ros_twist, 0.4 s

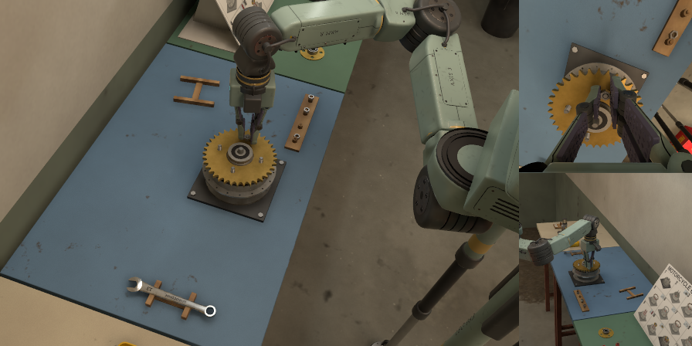R 637 -43 109, 0 0 -100, -87 -49 0, 12. Base. Camera 337 621 903, 23 -57 -79, -89 -46 8

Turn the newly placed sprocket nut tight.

twist: {linear: {x: -0.003, y: -0.002, z: 0.000}, angular: {x: -0.01, y: 0.00, z: -0.49}}
gripper: {position: 0.027}
cmd_vel: {linear: {x: 0.000, y: 0.000}, angular: {z: 0.000}}
